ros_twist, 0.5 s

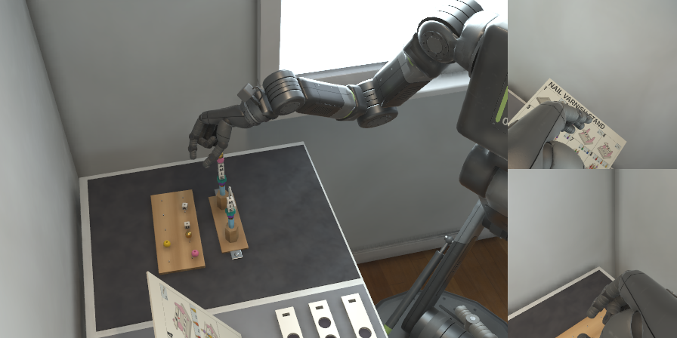R 394 -510 202, 66 9 -75, 13 -99 0, 11, tips 15 29 124, 15 65 125, 6 43 74, -10 40 66, -21 39 60. L 510 105 387, -5 -98 -17, -100 5 1, 96, tips 15 12 123, 21 -106 124, 4 -106 125, -13 -107 122, -28 -104 102. Base. Camera 944 234 1088, -48 -51 -71, -73 69 0

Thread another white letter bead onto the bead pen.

right_twist: {linear: {x: 0.012, y: -0.087, z: -0.024}, angular: {x: 0.01, y: -0.01, z: 0.68}}
right_gripper: {position: 0.011}
right_thumb: {thumb_x: 0.000, thumb_y: 0.000, thumb_z: 0.000}
right_index: {index_x: 0.000, index_y: 0.000, index_z: 0.000}
right_middle: {middle_x: 0.000, middle_y: 0.000, middle_z: 0.000}
right_ring: {ring_x: 0.000, ring_y: 0.000, ring_z: 0.000}
right_little: {little_x: 0.000, little_y: 0.000, little_z: 0.000}
left_twist: {linear: {x: 0.000, y: -0.001, z: 0.000}, angular: {x: 0.00, y: 0.00, z: 0.00}}
left_gripper: {position: 0.096}
left_thumb: {thumb_x: 0.000, thumb_y: 0.000, thumb_z: 0.000}
left_index: {index_x: 0.000, index_y: 0.000, index_z: 0.000}
left_middle: {middle_x: 0.000, middle_y: 0.000, middle_z: 0.000}
left_ring: {ring_x: 0.000, ring_y: 0.000, ring_z: 0.000}
left_little: {little_x: 0.000, little_y: 0.000, little_z: 0.000}
cmd_vel: {linear: {x: 0.000, y: 0.000}, angular: {z: 0.000}}
